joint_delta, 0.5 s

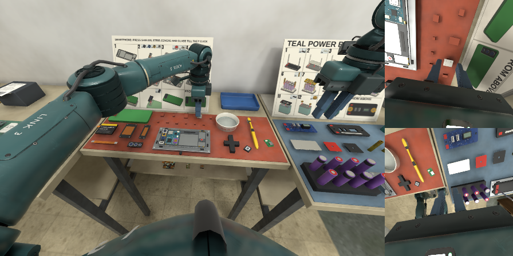R joints 104 60 -82 101 -78 108 -137, 434 -308 162, -1 0 -100, 0 -100 0, 20. L joints 93 1 -91 44 -87 91 -47, 592 20 39, 0 -1 -100, 100 -1 0, 35. Torso joints 305. Base. Camera 112 7 385, 73 6 -68, 8 -100 0

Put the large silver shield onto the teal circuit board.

L500485500483500501498501 B500500500
